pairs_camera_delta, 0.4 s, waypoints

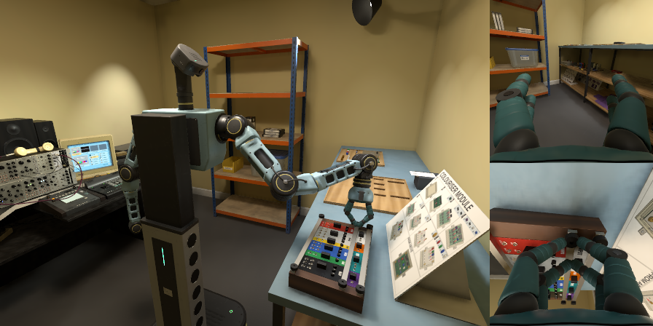R 410 219 903, -8 100 5, 92 10 -38, 13, tips 18 -14 130, 19 15 131, -19 5 127, -19 -5 127. L -397 282 1429, 85 -25 46, 51 20 -84, 112, tips 19 66 131, 19 -66 131, -19 -66 131, -19 66 131. Base. Camera 1401, -2 -96 -28

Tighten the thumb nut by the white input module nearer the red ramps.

R: position x=-4 y=-1 z=+3 rotation rx=+0.3 ry=+18.1 rz=+5.4 grip=-12 thumb thumb_x=+0 thumb_y=+21 thumb_z=-11 index index_x=+0 index_y=-32 index_z=-19 middle middle_x=+0 middle_y=-21 middle_z=-13 ring ring_x=+0 ring_y=+21 ring_z=-14 | L: position x=+0 y=+0 z=+0 rotation rx=+0.0 ry=+0.0 rz=-0.1 | base forward=+0 left=+0 turn_left=+0.0
